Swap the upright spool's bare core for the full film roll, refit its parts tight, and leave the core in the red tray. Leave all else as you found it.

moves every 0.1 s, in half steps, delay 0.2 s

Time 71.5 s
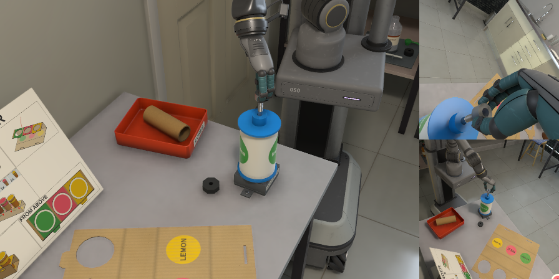C542 R524648449500600500516500401015t513525604i520551605m506553606e555596542

R500508496
R500512498
R500512498
R500514500e492502503
R500514500
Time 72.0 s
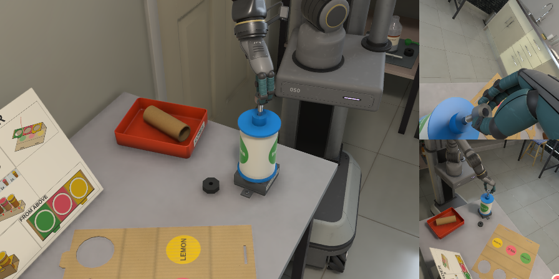C542 R524649448500600500516500401015t513525604i520551605m506553606e555596542

R498514500
R500514500
R500514500
R500516500
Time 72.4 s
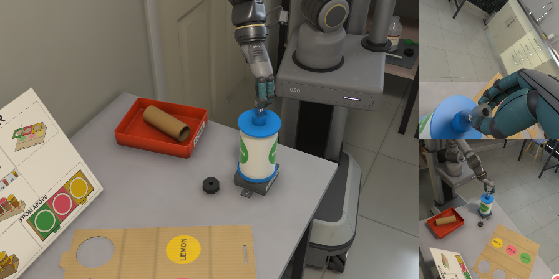C542 R523652448500600500516500401015t513525604i520551605m506553606e554596542

R500516500
R500516498
R500514498i499493498m499489495
R500514500
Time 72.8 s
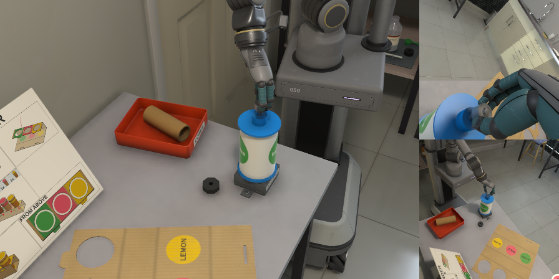C542 R524655448500600500516500401015t513525604i520551605m506553606e554597542

R500514500
R500514500
R500512500
R498508500
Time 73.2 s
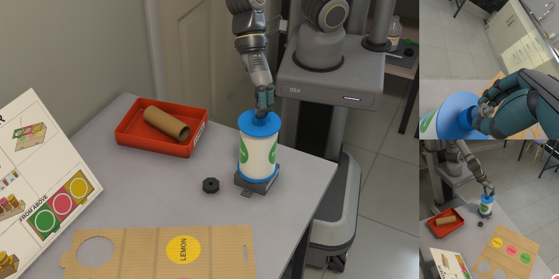C542 R524657448500600500516500401015t513525604i520551605m506553605e553597542

R498504500
hold
hold
R500500498500498500500t500511497i499496499m499493498
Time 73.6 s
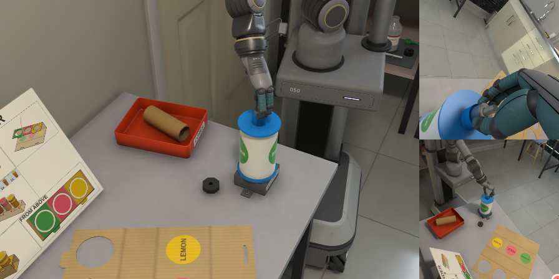C542 R524658448500600500516500401015t513525604i520551605m506553605e553597542

R500500498500494500500t500502500i500499500m500499500
Rt500499500i500501500m500501500
Rt500499500i500502500m500501500
Rt500499500i500502500m500502500
R500494500t500498500i500503500m500503500
